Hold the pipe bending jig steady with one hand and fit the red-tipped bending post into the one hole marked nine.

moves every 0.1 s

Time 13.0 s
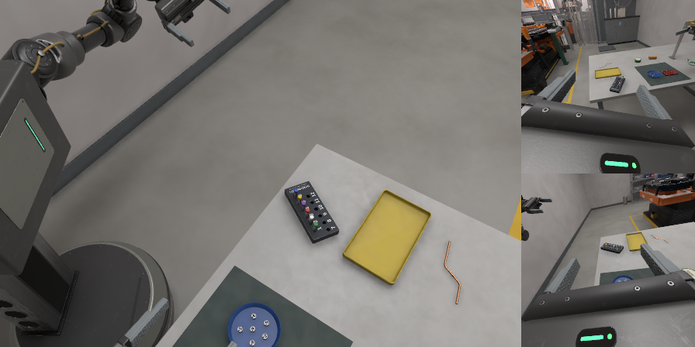C552 R481645297551519584586496449110e390663224 L473632463572515433432530433110e395671532

R500500500500500500494 L500500500500500500495
R503501504499501501500 L503502495501500501500
R508503511498502502483 L509505488502501503488
R515507520497504504500 L516508479504501505500
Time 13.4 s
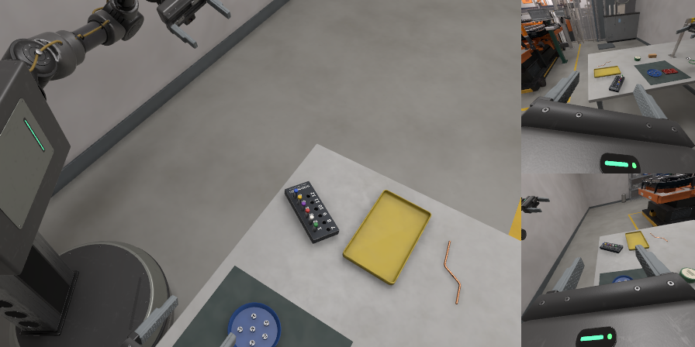C552 R483646300552521583585497447093e393664225 L475634460571519433430530434098e397670532

R521510526496506505487 L523512472505502507490
R525512531495507506500 L527514465507502508500e546481482
R528513534494508507487 L529517460508503510490e546475480
R529515536494508508500 L530519459509503510500e541470480
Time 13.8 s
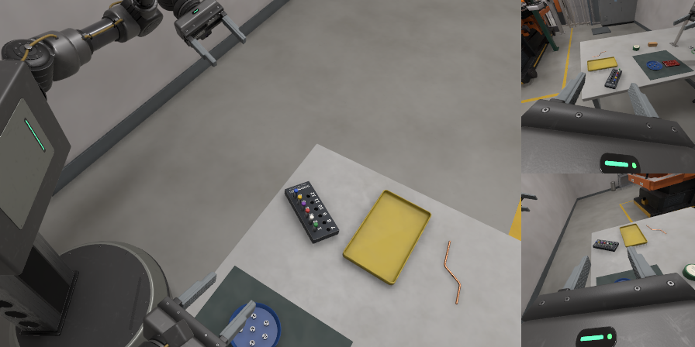C552 R493651313558532575579500439067e409666232 L486640445566534433425527440078e413662526

R529516537494509508487 L530521459509502510490e537469479
R528518537494509508500 L530522460508502510500e537471475
R528519536494509508486 L530523460508502510490e538473471
R528520535494509508500 L529525460508503510500
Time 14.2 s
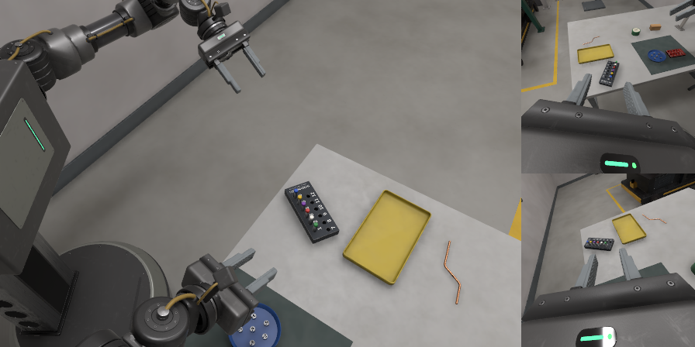C552 R505659328562544565571503430040e428664245 L498649429558550436419523445058e429650516

R527521535494509508487 L529526460509503510490e535477464
R527523535494509508500e535489537 L529528461509502511500e534478460
R526524534494508508487e530482535 L528528463509502510490e530478459
R525525533494509508500e528481536 L526531463508503510500e529483456
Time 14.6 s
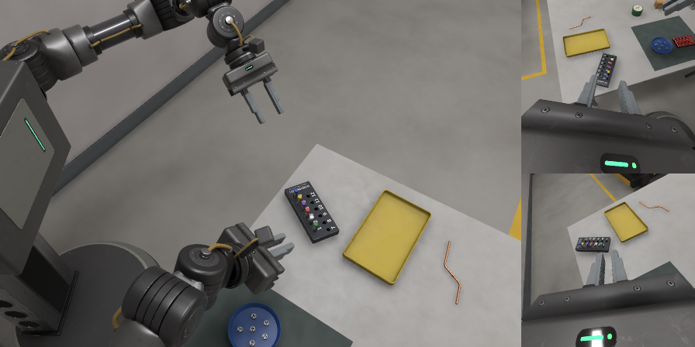C552 R516668342563556553562504422014e442660259 L510660413546566441414517451038e443642499

R525527533494509508487e527487541 L526533464508502510490e527486452
R525529532494509508500 L525535466508502510500e525487449
R524531531494509508500 L524537466508502510500e524491444
R522534528494509507500 L523539468508503510500e521494441
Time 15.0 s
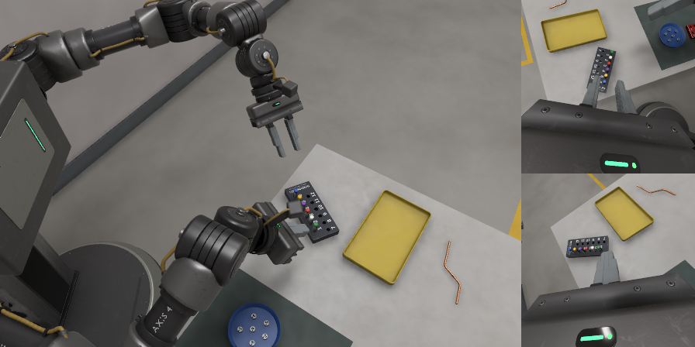C552 R526680355562567540552503415000e452656277 L520675399534578447411509456028e453636479

R521535528494509507500 L521541469508503510500e517492438
R519535524494508507500 L519539473508502509500
R515531520495507507500 L515536478507501508500
R511526515496506505500 L511530483505501506500
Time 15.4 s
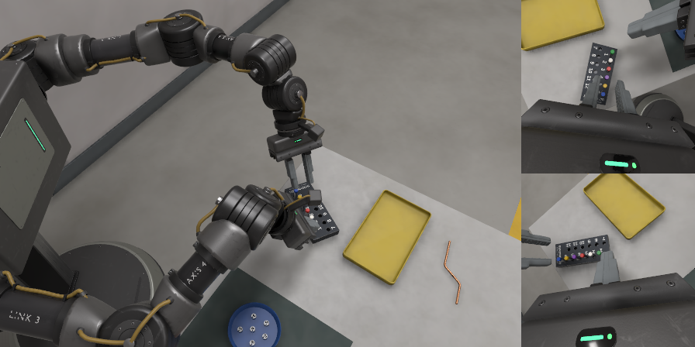C552 R533693365559576528543501410000e458655295 L528690389521587455409502459028e459634453

R508520511497505504500 L508523487504501504500
R504513506 L505513493503501502500
hold
L500501499500500500500
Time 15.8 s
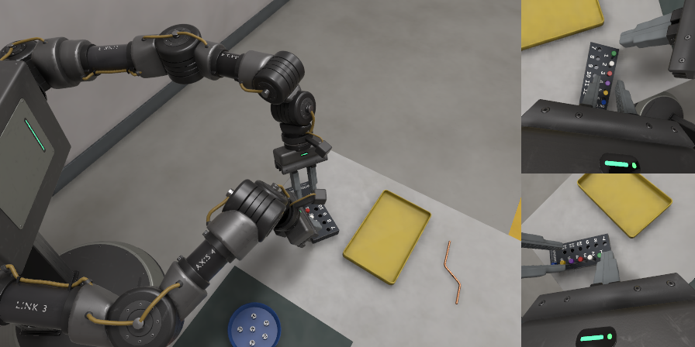C552 R535697367558578525540500408000e459656302 L529695387518589458408500461028e459635439

hold
hold
R503507501501499499500 L499501499
R505515502501498497500 L499504498
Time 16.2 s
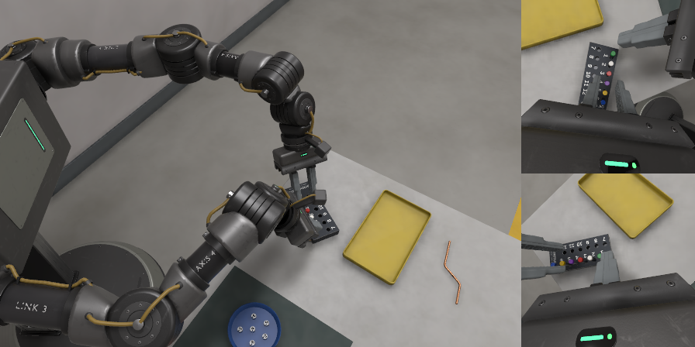C552 R535699367558577526541500409000e459657301 L529695386518589457408500461028e459635440

R505521502502498497500 L499507496
R505522502502499497500 L500511494500500501500
R503518501501499498500 L501513493
R502513501 L503515493
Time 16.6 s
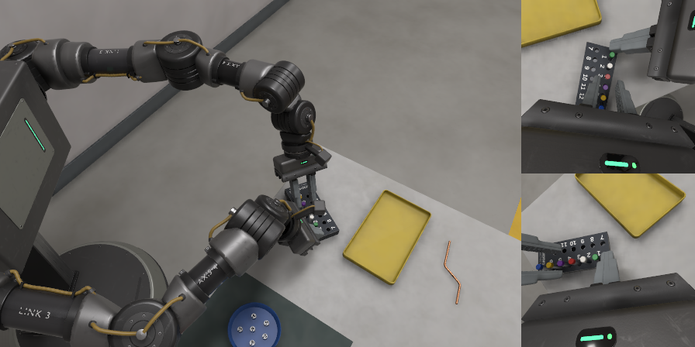C552 R537707368560575528542500409000e458663300 L529700384518589457408499461028e460637437

R501509500 L503515493
R500507501 L503515493
R500505500 L502513494
R500506500 L503511495
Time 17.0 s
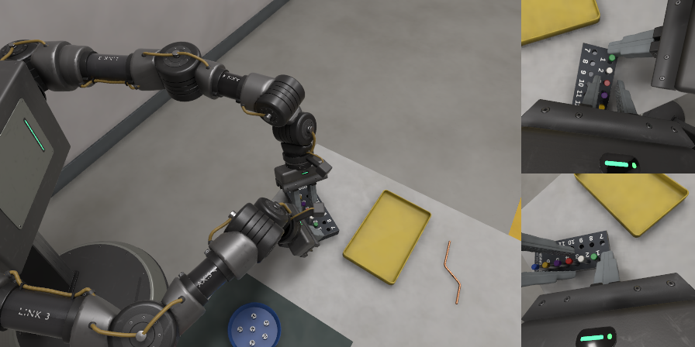C552 R537708368561574529542500409000e458665299 L530706381518589457408499461028e459641432

R500507500 L503508496
L502506497
hold
hold
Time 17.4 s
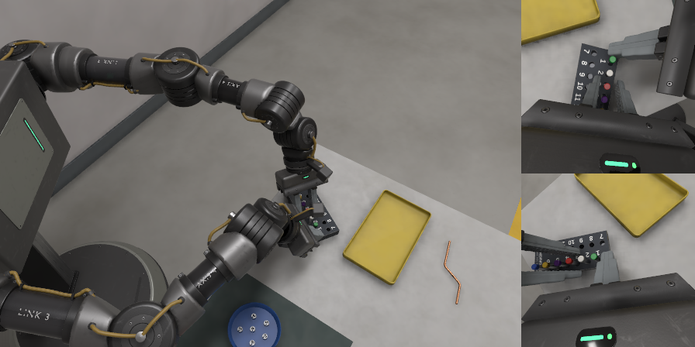C552 R537708368561574529542500409000e458665299 L531707381518589457408499461028e459643429

hold
L501500500500500500472
hold
L501501500
hold
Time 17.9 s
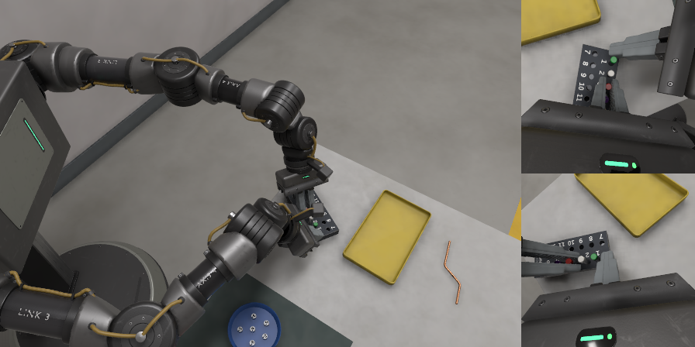C552 R537708368561574529542500409000e458665299 L531707381518589457408500460009e459642429

hold
hold
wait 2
L500498499
L500494499
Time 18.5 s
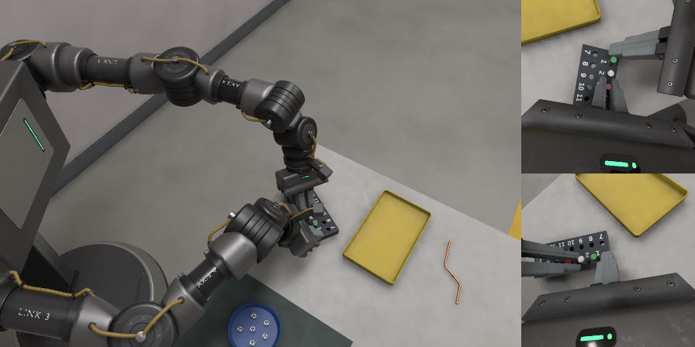C552 R537708368561574529542500409000e458665299 L531707381518589458408500460008e459642429

L500490499
L500489499
L500491499
L500493499
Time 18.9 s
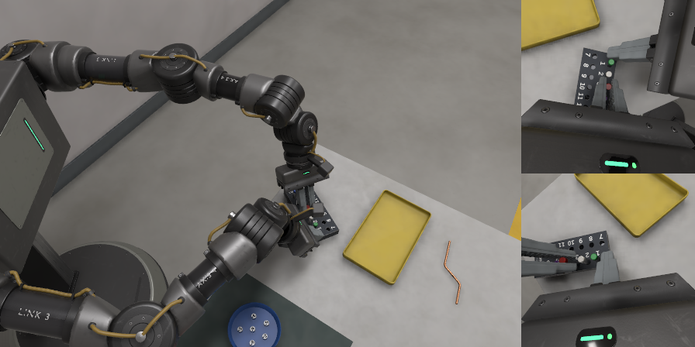C552 R537708368561574529542500409000e458665299 L531703380518589457408500461008e459640429

hold
hold
hold
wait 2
L502501501
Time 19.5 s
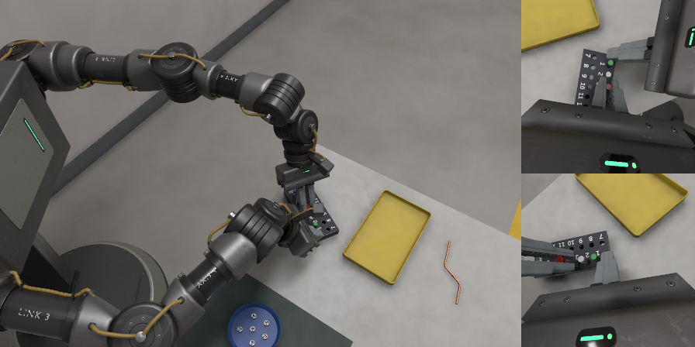C552 R537708368561574529542500409000e458665299 L531702380518589457408500461008e459639428

hold
L502501500
hold
hold
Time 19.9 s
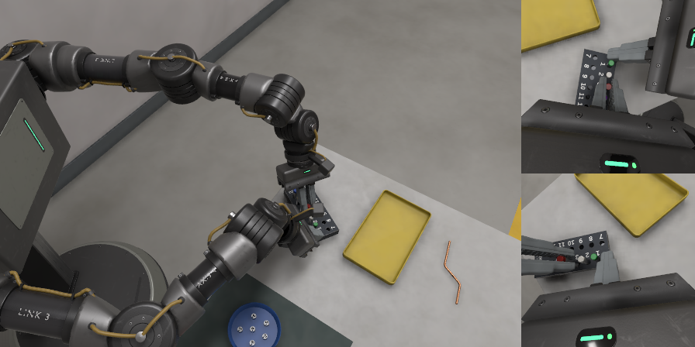C552 R537708368561574529542500409000e458665299 L531702380518589457408500461008e458639427

hold
L504500501500499500500
L508499502500497500500
L512500502500495500500
L514500501500494500500e496506480
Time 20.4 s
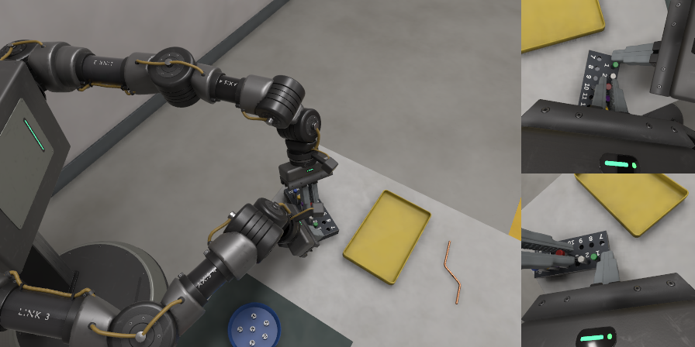C552 R537708368561574529542500409000e458665299 L533702381519589458410499457009e458640424

L516501501500494500500e497507485
L515502501500495500500e498507492
L512504501500496500500e500505499
L508504501500497499500
